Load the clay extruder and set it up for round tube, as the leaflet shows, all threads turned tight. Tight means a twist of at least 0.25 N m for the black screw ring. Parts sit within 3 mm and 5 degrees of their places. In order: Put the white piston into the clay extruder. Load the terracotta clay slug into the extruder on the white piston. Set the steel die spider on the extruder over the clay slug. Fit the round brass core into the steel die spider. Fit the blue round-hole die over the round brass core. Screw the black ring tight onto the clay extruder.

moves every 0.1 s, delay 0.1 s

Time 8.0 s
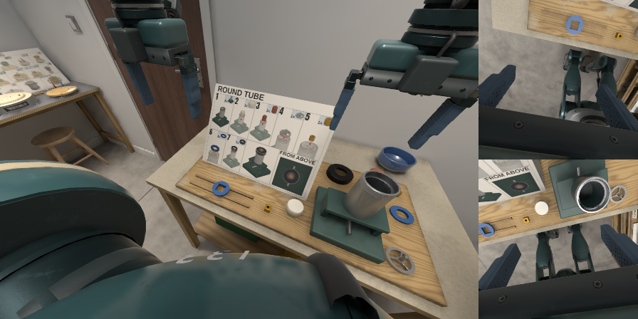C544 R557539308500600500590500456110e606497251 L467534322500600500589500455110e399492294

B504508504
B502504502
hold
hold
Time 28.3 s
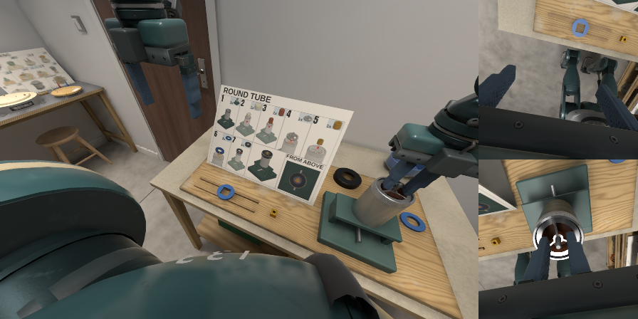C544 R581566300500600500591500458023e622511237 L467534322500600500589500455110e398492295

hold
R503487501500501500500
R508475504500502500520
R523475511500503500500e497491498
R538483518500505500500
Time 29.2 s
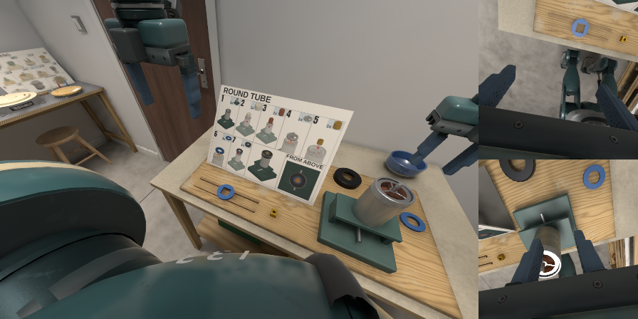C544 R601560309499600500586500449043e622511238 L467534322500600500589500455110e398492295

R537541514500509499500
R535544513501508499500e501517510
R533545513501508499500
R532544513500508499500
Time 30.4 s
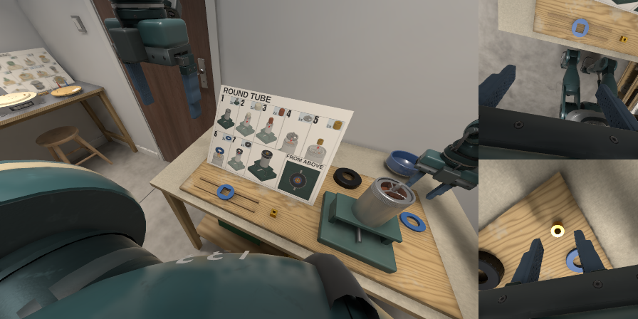C544 R638602324500600500570500428043e619534253 L467534322500600500589500455110e398492295

hold
R500500500
R500501500
R500507500
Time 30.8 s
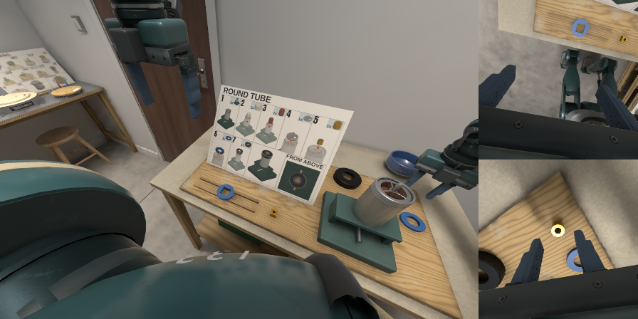C544 R638602324500600500569500428043e619534252 L467534322500600500589500455110e398492295

R500514500
R500518500
R500517500
R500514500
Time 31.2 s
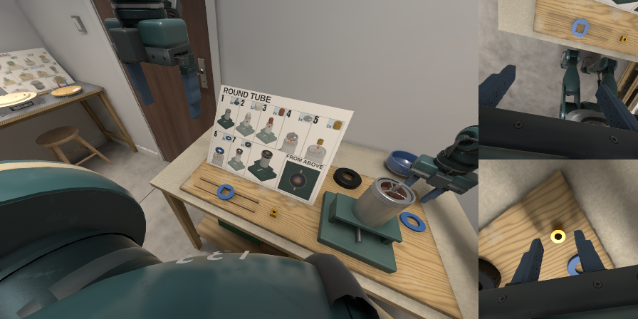C544 R638608324500600500569500428043e618536253 L467534322500600500589500455110e398492295

R500511500500500500460
R500506500500499500460
R500502500500499500460
R500500500500500500466
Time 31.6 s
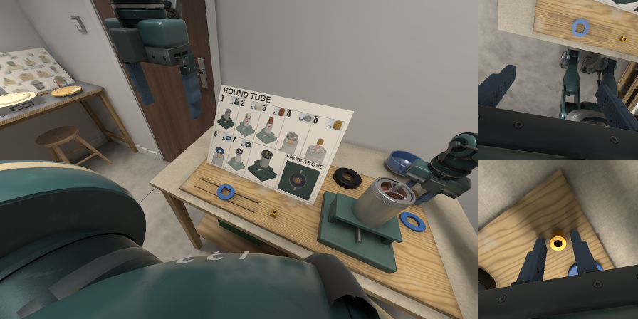C544 R638612324500600500570500428029e618539254 L467534322500600500589500455110e398492295

hold
hold
hold
hold
R499486500
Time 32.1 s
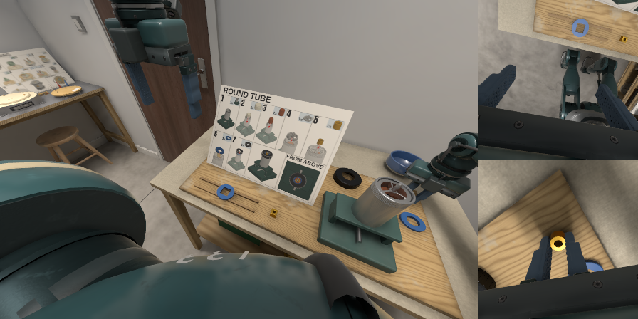C544 R638612324500600500569500428019e618539254 L467534322500600500589500455110e398492295

R497470500
R490457497
R483450493e507470486
R478448492e505468484
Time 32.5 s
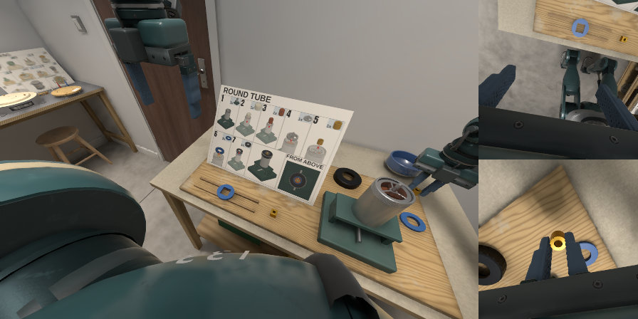C544 R635598323500600500570500428019e619533251 L467534322500600500589500455110e398492295

R475448491
R473449489
R469452488
R464457485
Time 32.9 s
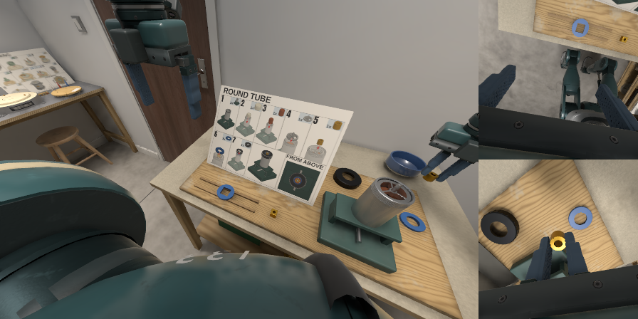C544 R623575318500600500570500428019e621520244 L467534322500600500589500455110e398492295

R459463483
R454470481e498481487
R450477480e497482490
R448484479500501501500e497486492
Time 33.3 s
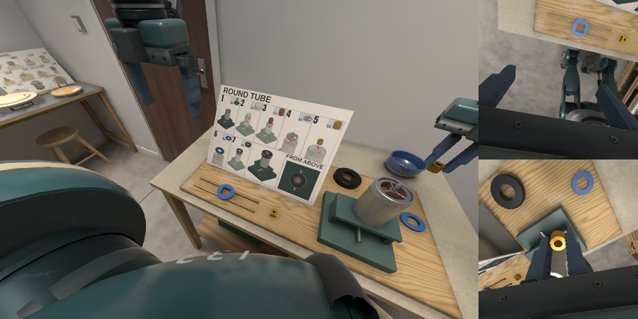C544 R604559310501600500570500428019e621511238 L467534322500600500589500455110e398492295

R449490479
R456496482
R466499487
R481501493
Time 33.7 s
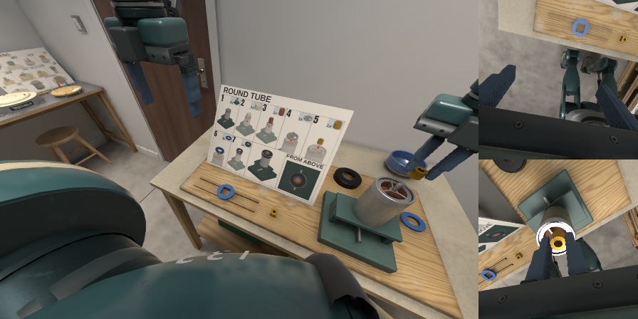C544 R584556301500600500569500428019e620506235 L467534322500600500589500455110e399492295

R494501498
hold
hold
hold
hold
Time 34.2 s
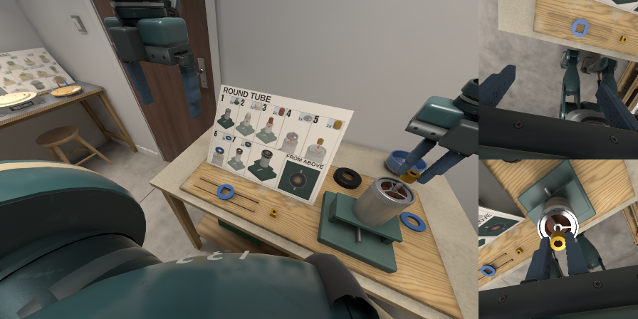C544 R581556300500600500569500428019e620505236 L467534322500600500589500455110e399492295

R500505500
R499510500
R500512500
R500512500
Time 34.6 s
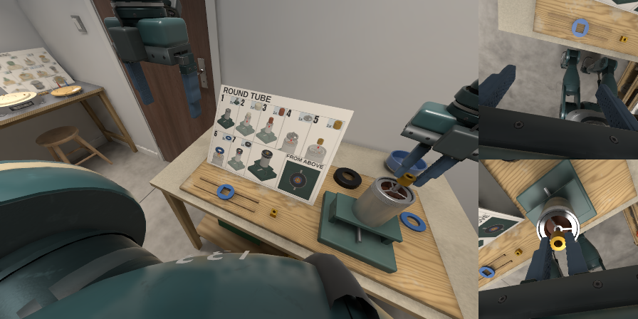C544 R581559300500600500569500428019e620506236 L467534322500600500589500455110e398492295

R500511500
R500511500
R500509500
R500507500500500500512
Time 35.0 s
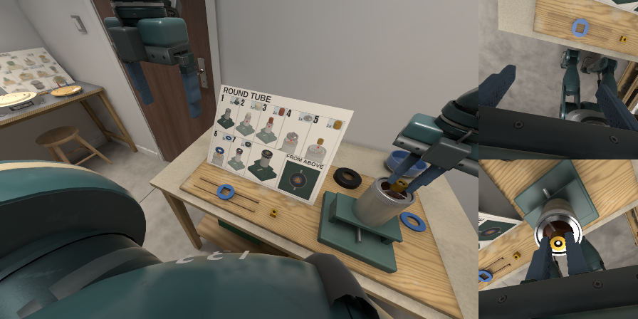C544 R581564300500600500569500428019e621508237 L467534322500600500589500455110e398492295

R500504500
hold
hold
hold
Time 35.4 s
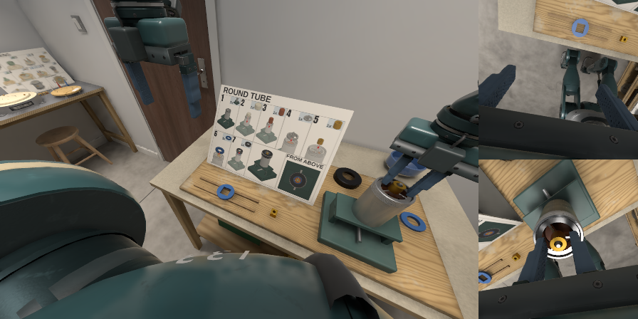C544 R581565300500600500569500428031e621509237 L467534322500600500589500455110e398492295

hold
R504487500500499500540e498492497
R512475501500499500540
R530477503500498500538
R547489505500497500500
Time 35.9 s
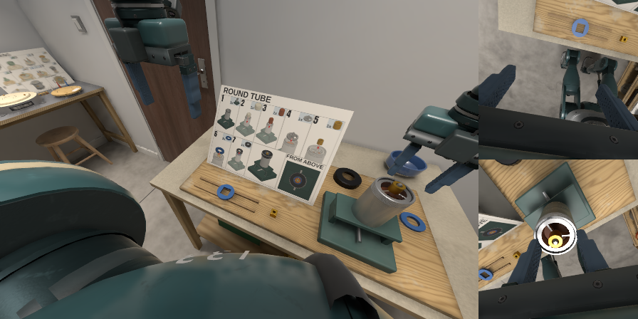C544 R585559301500600500570500429053e621507235 L467534322500600500589500455110e399492295

R552509505500496500500
R549528505500496500500
R542541504500496499500e508518495
R536548504500495499500
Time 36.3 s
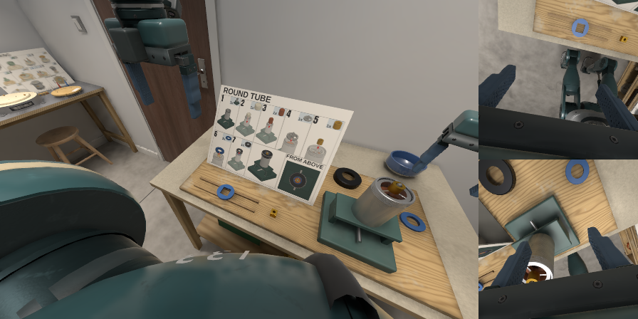C544 R607565303499600500574501433078e625513231 L467534322500600500589500455110e398492295

R531551503500495499500
R528553502500495500500
R527552502500496500500
R526550502501497499500
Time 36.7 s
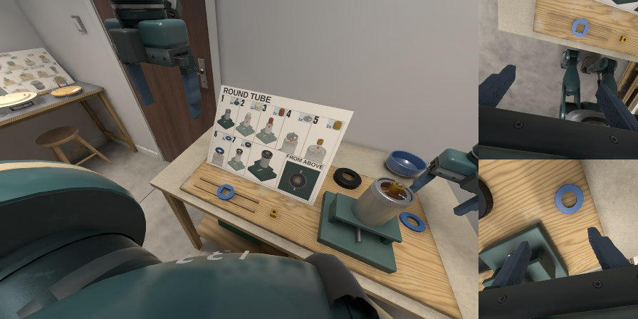C544 R620588304499600499579500439078e627522231 L467534322500600500589500455110e398493295

R521540502501498499500e500513506
R517528501500498500500e499508506
R509513501e500506503
R503504500
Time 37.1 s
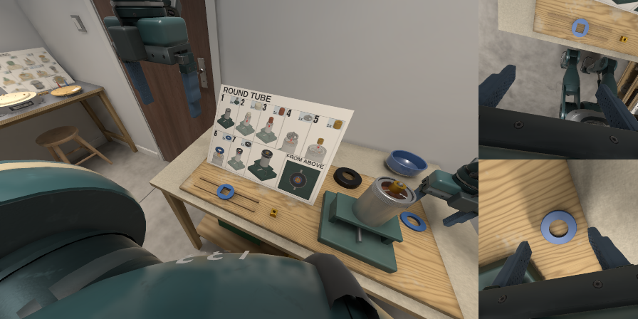C544 R629603305499600500581500441078e628529233 L467534322500600500589500455110e399492295

hold
hold
hold
hold
R499507500
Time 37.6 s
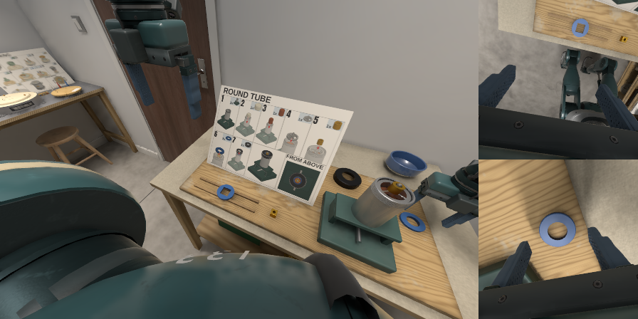C544 R629604305500600500581500441078e628530233 L467534322500600500589500455110e398493295

R498514500
R498518500
R499517499
R500514500
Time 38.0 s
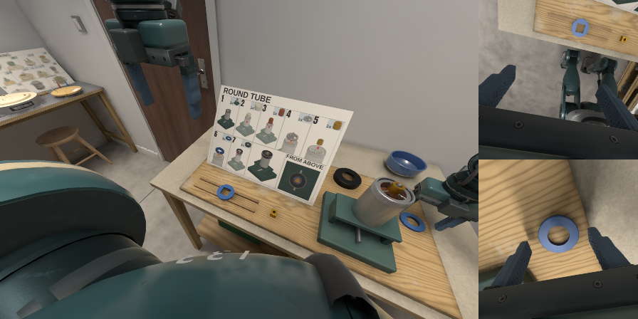C544 R629610305500600500581500441078e628532234 L467534322500600500589500455110e398493295

R500511500500500500460
R500506500500500500460
R500502500500500499460
R500500500500500499460
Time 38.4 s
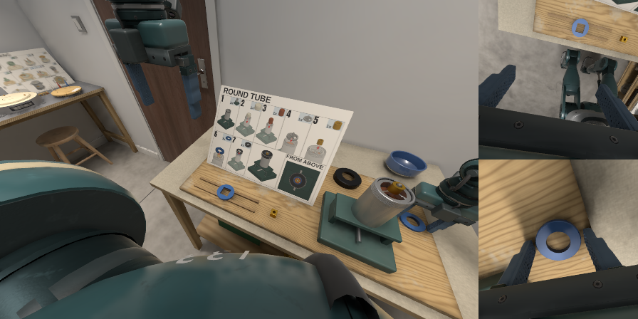C544 R629614305500600500581500441062e627534235 L467534322500600500589500455110e398493295

R499500500500500500460
R500500500500500501490
R500500500500500500490
R500500499500500500490
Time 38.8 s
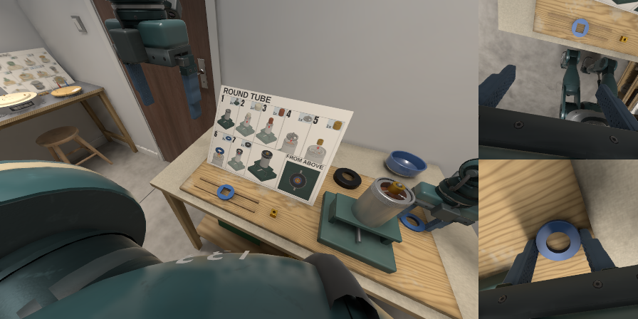C544 R629614305500600500581500441058e627534235 L467534322500600500589500455110e398493295

hold
R500500500
hold
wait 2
R500487500
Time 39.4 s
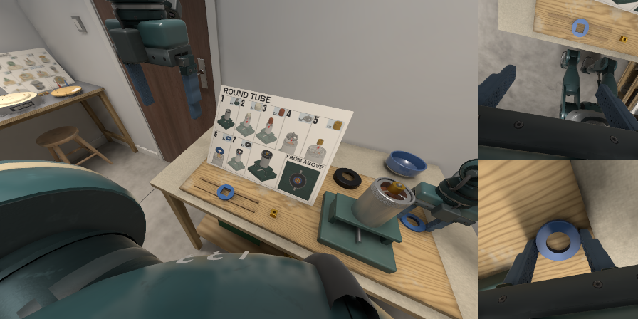C544 R629614305500600500581500441058e628534235 L467534322500600500589500455110e398493295

R498471501
R493458501
R487450500
R482447499e498475494
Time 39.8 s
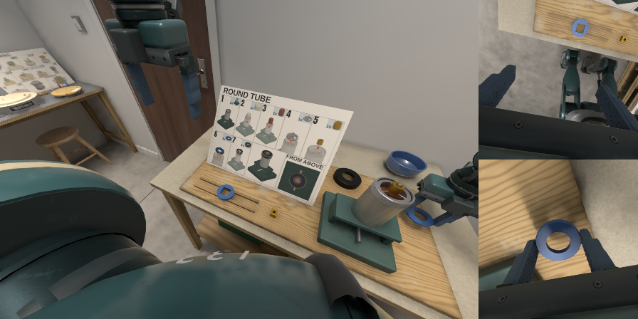C544 R627603305500600500581500441058e628530233 L467534322500600500589500455110e398493295

R480447498
R478448498
R476448498
R473450498
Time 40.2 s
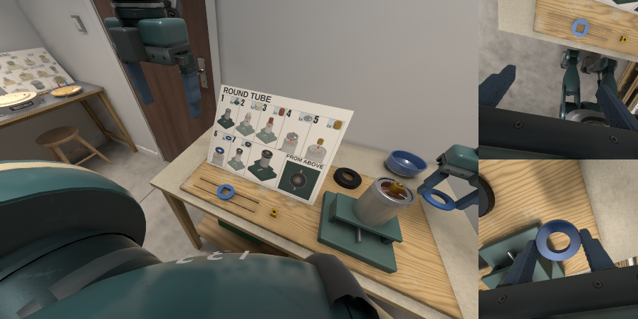C544 R619579304500600500581500441058e627520230 L467534322500600500589500455110e398492295

R469453497
R463459496e492478503
R457467496e490478506
R452484496
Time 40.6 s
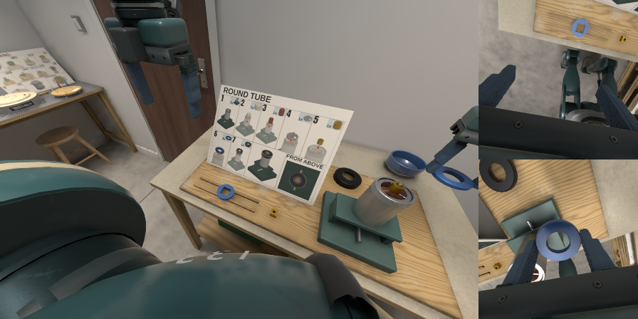C544 R605558303500600500581500441058e624511231 L467534322500600500589500455110e398492295

R451500495
R459510496
R471514497
R486510499
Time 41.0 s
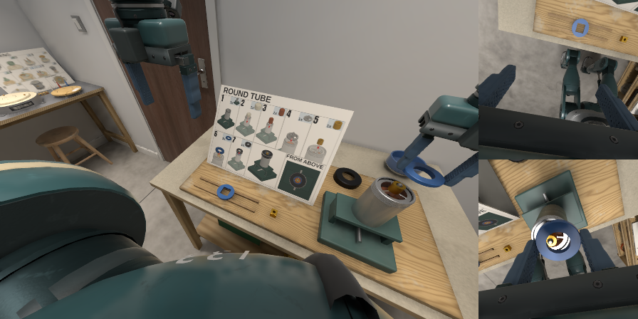C544 R585556300501600500581499441058e621506235 L467534322500600500589500455110e399492295

R496504500
hold
hold
R501505500
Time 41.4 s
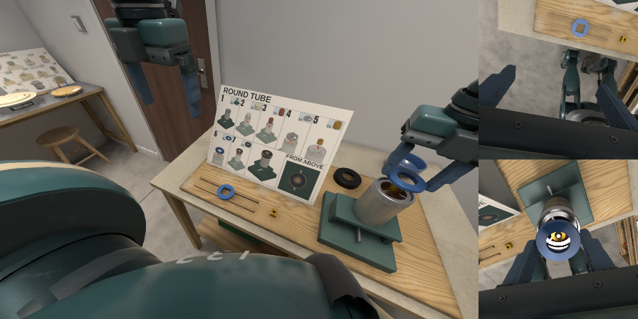C544 R581559300500600500581500441058e620507237 L467534322500600500589500455110e398492295

R501511500
R500513500
R500513500e501502500
R500511500
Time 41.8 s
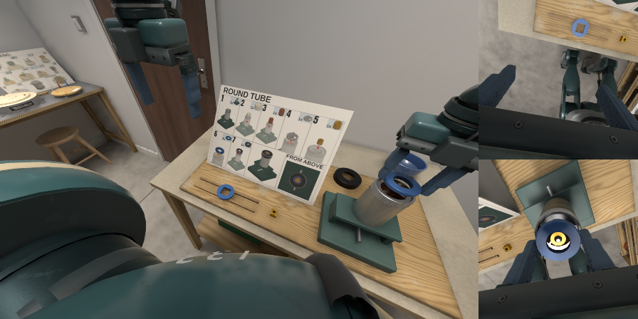C544 R581562300500600500581500441058e621509237 L467534322500600500589500455110e398492295

R500508500501500500512
R500505500
hold
hold
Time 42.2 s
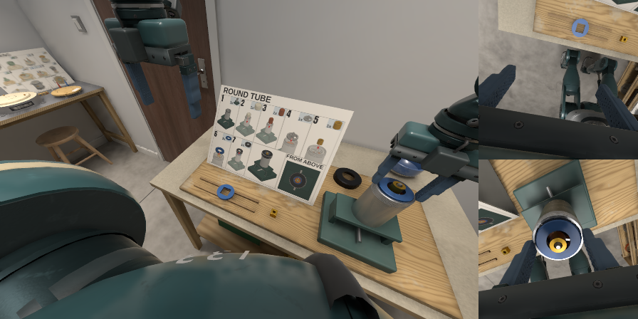C544 R581566300500600500581500441068e621509237 L467534322500600500589500455110e398492295

hold
hold
R502487504
R505475510500500500536
R510478526
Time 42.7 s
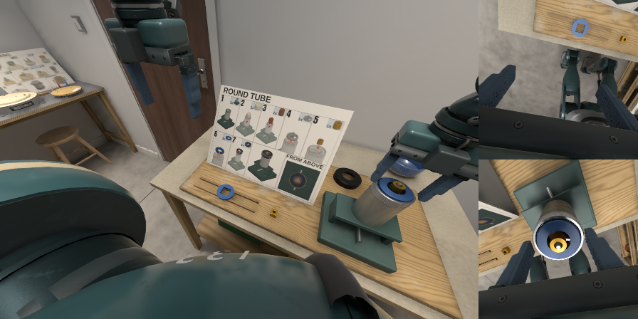C544 R581564301500600501581500441070e621509237 L467534322500600500589500455110e398492295

R517488543e485496528
R520508549e484504533
R519526546
R516540539
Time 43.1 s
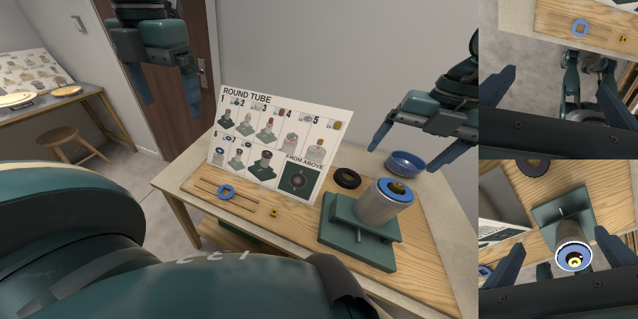C544 R588559317500600500581500441099e615508247 L467534322500600500589500455110e398492295

R514547533
R512551530
R511553527
R510553525
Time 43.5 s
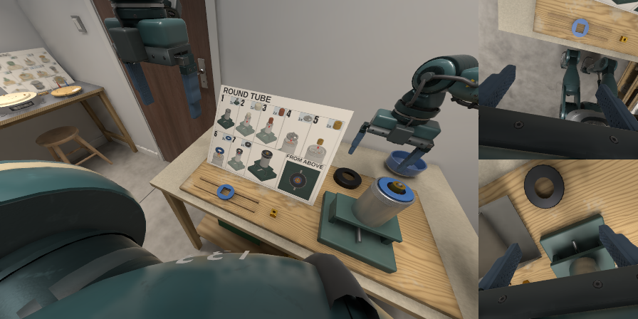C544 R594578332499600500581500441106e610519260 L467534322500600500589500455110e398492295

R509551524
R507541521
R505529516
R503516509
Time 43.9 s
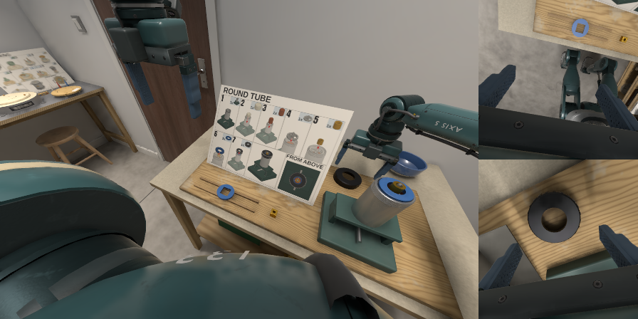C544 R598599343499600500581500441106e603532269 L467534322500600500589500455110e398492295

hold
hold
hold
R500507500
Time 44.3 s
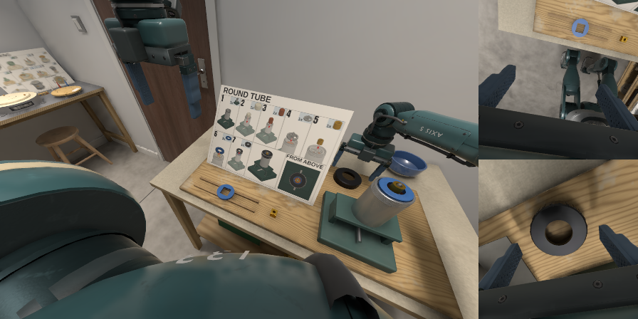C544 R598603345499600500581501441106e601535271 L467534322500600500589500455110e398492295

R500515500
R500518500
R500517500
R500514500
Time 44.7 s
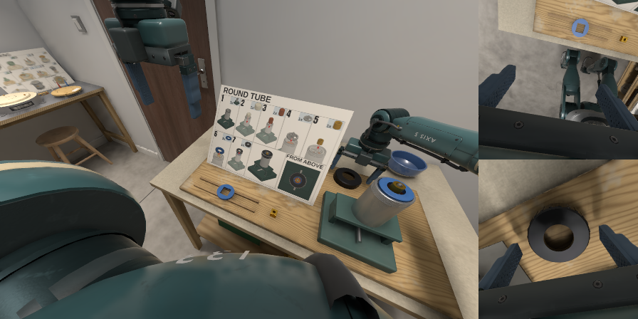C544 R599608345499600500581501441106e601538272 L467534322500600500589500455110e398492295

R500512500500500499460
R500506500500500499460
R500502500500500500460
R500500500500500500460
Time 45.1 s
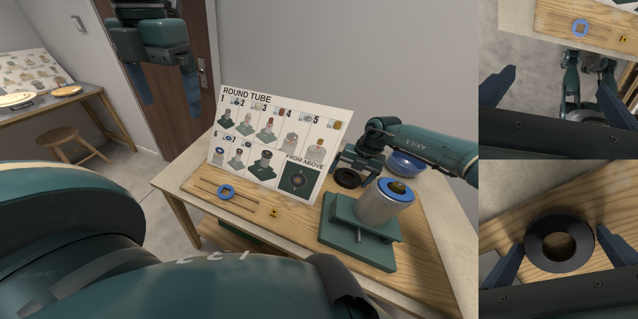C544 R598613345500600500581500441094e600541272 L467534322500600500589500455110e398492295

R500500500500500500460
R500500499500500500490
R500500499500500500490
R500500500500500500490
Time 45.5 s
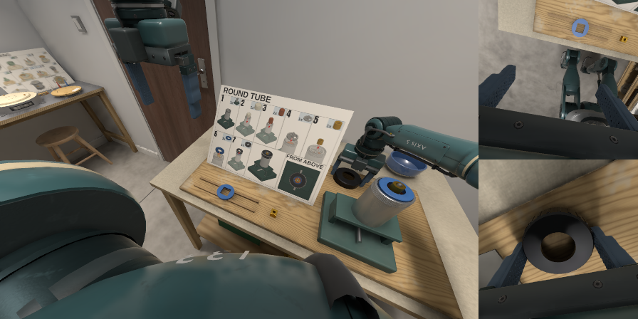C544 R599613345500600500581500441085e600541272 L467534322500600500589500455110e398492295

hold
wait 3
R500487500e502490499
R499473499500498500500e504482498
R498460494500495500500e510475492
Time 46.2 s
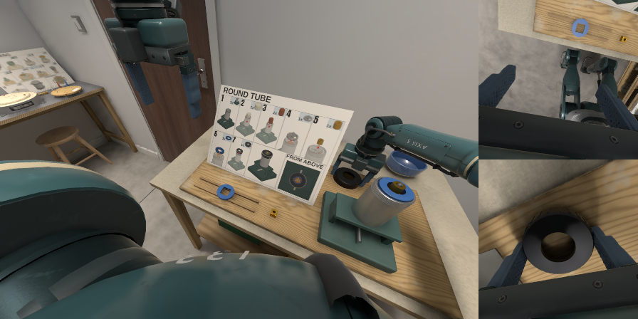C544 R598611345500600500581500441085e600539272 L467534322500600500589500455110e398492295

R495452490500492501500e513472488
R493449485500488501500e514469485
R492449482499484500500
R491449479499481500500
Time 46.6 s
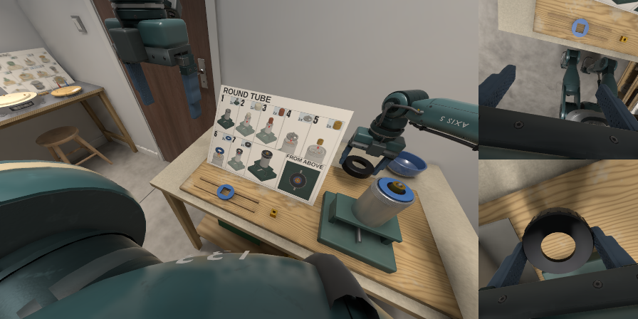C544 R596592341500600501588500452085e605527267 L467534322500600500589500455110e398492295

R489451478499479500500
R488453475500477500500
R487454473500475501500
R486458469499474501500
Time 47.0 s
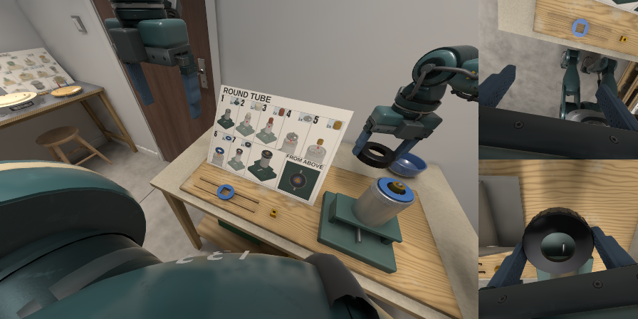C544 R592570331501600501598500482085e611515258 L467534322500600500589500455110e398492295

R483463465499475500500
R480476461499477500500e511487474
R479491459499480501500e512493475
R483505467499486501500e511501481
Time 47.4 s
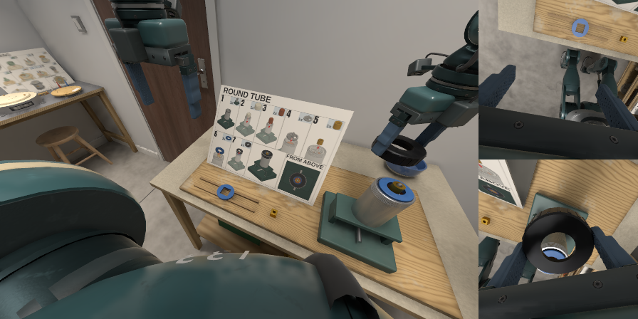C544 R585555315500600501598499519085e615508247 L467534322500600500589500455110e398492295

R488512479499491501500e508505489
R493510490
R498503497500499500500
hold
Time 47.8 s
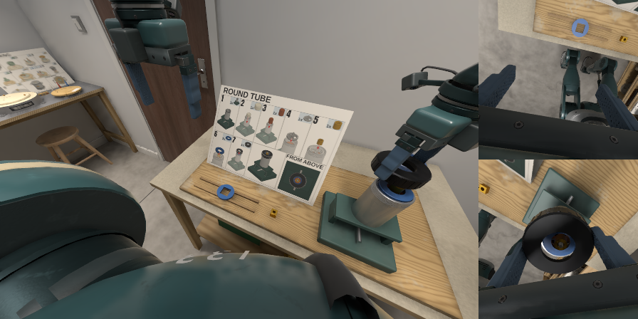C544 R579558305500600500594500534085e619509242 L467534322500600500589500455110e398492295

hold
R503502491
R506505484
R505508488
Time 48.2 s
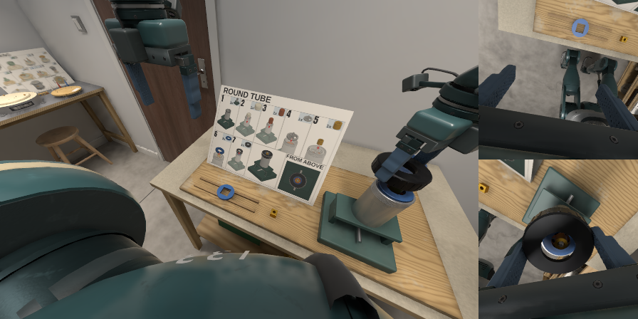C544 R580558303500600500594500534085e620510240 L467534322500600500589500455110e398492295

R502511496
R500513500
R500513500
R500511499
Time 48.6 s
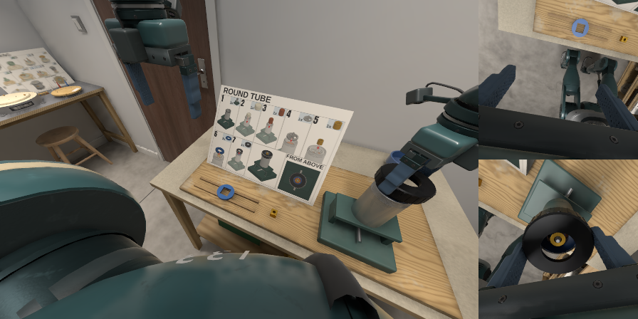C544 R581563300500600500594500534085e622512237 L467534322500600500589500455110e398492295

R500508500
R500504501
R500501500500503500500
R500501500500520500500e498494499
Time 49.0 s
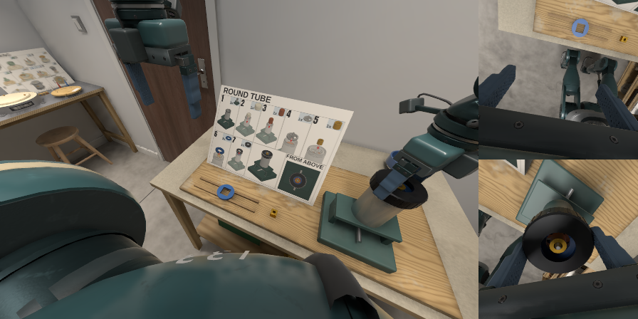C544 R581567300500600500594500534086e623514238 L467534322500600500589500455110e398492295

R500501500500539500500
R500501500500549500500
R500500500500553500500
R501500500500555500500e497491499
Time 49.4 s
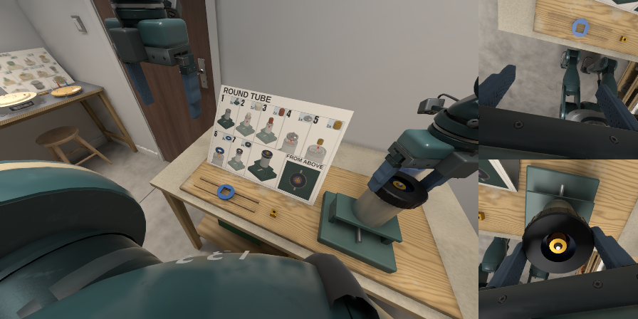C544 R581566300500600500599500485085e622512237 L467534322500600500589500455110e398492295

R501500500500555499500
R501500500500556499500
R501500500500556499500e496490499
R501500500500555499500
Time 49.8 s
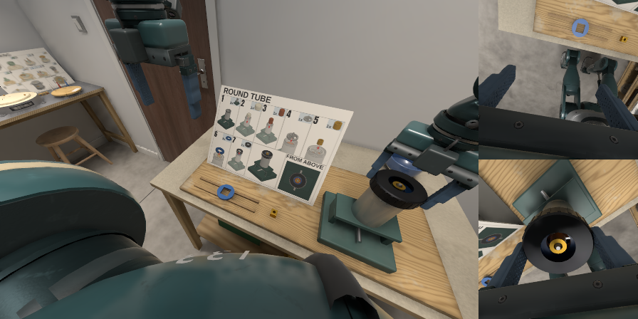C544 R581567300500600500555500416085e621509237 L467534322500600500589500455110e398493295

R501500500500555499500
R501500500500555500500e495489498
R501500500500555500500
R501500500500555500500
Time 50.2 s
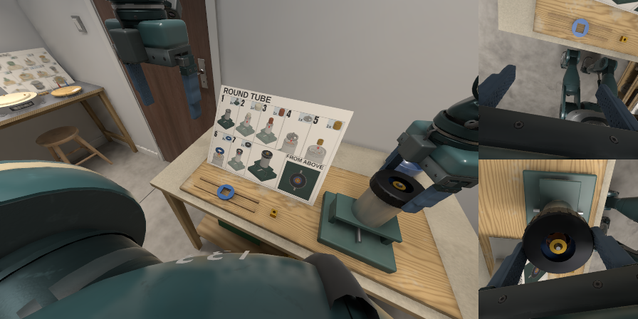C544 R581567300500600500474500403085e619504236 L467534322500600500589500455110e398493295

R501500500500555499500e494488499
R501499500500555499500
R501499500500556499500
R501499500500556499500e492487499
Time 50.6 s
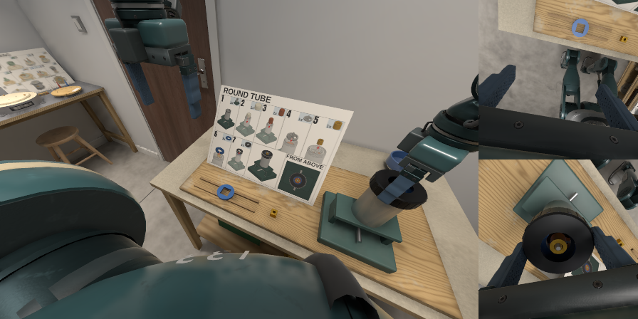C544 R581567300500600500411500455085e617500235 L467534322500600500589500455110e398492295

R501499500500555499500
R501499500500555499500e496494500
R501499500500554499500
R501499500500555499500e500500501
